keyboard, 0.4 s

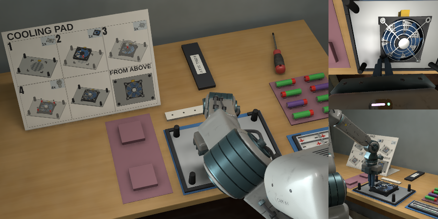R 127 1133 762, 0 100 0, 95 0 32, 7. Base. Camera 1181, -1 77 64, 100 1 0

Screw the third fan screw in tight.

> a1 s1 z10
